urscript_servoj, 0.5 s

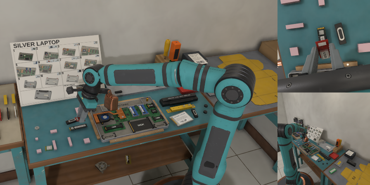R joints -36 -4 115 16 58 121, 493 384 63, 1 30 -95, 100 -4 0, 25. Camera -431 733 994, 65 -45 -62, -50 -86 11
servoj([-0.6366, -0.0696, 2.0149, 0.2759, 1.0149, 2.1197])
rq_move(198)

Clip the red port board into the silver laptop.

servoj([-0.4863, -0.2318, 2.1455, 0.1691, 1.1327, 2.0698])
rq_move(233)
